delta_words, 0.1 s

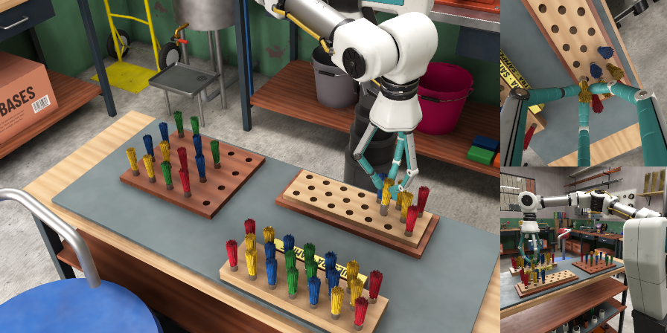R 220 663 743, 2 100 1, 100 -2 -5, 14, tips 0 -11 198, 13 8 199, -12 7 199. Base. Camera 1659, -4 63 77, 100 6 0

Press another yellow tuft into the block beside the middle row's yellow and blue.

R right 11 down 21 near 7 tipaway 0 close 2t500517493i473485487m527488488 B500500500
